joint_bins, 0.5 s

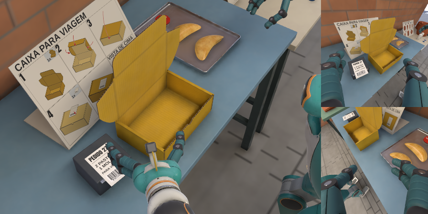R joints -1 58 39 132 -83 82 -100, 353 -329 217, 49 55 -67, 65 -74 -14, 77, tips 0 -48 145, 12 46 146, -12 46 146. L joints 28 58 21 109 -76 75 -118, 486 294 311, 51 -76 -39, -82 -57 3, 126, tips 0 75 145, 12 -74 147, -12 -74 147. Torso joints 466. Base. Camera 300 714 1013, 21 -58 -78, -94 -35 0

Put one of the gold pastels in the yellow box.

128 128 128 130 128 128 130 156 128 128 128 128 128 128 128 128 128 127 128 130 128 129 129 127 255 128 128 128 128 128 128 128 128 128 128 153 76 139
